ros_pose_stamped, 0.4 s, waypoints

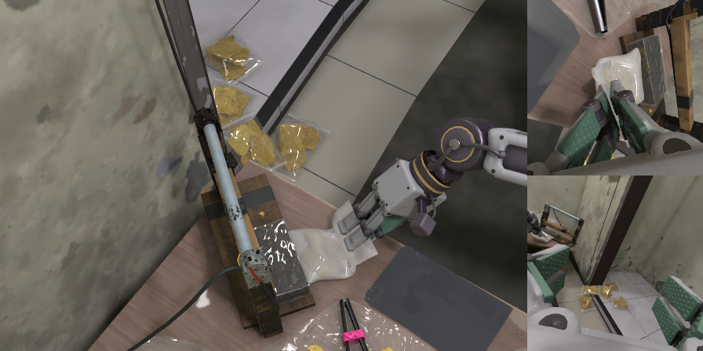R 433 -61 265, 55 83 -7, 83 -54 12, 112. L 375 646 48, 45 56 -69, 41 56 72, 2. Camera 65 1116 1091, 39 -38 -84, -80 -59 -11
right_pose: {position: {x: 0.4334, y: -0.0612, z: 0.2654}, orientation: {x: -0.623, y: -0.385, z: -0.617, w: 0.287}}
right_gripper: {position: 0.1119}
left_pose: {position: {x: 0.3749, y: 0.6459, z: 0.0478}, orientation: {x: 0.291, y: 0.872, z: 0.368, w: 0.138}}
left_gripper: {position: 0.0016}

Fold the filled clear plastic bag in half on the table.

right_pose: {position: {x: 0.4336, y: -0.0611, z: 0.2656}, orientation: {x: -0.622, y: -0.385, z: -0.618, w: 0.287}}
left_pose: {position: {x: 0.3721, y: 0.6464, z: 0.0618}, orientation: {x: 0.293, y: 0.882, z: 0.345, w: 0.132}}
left_gripper: {position: 0.0000}
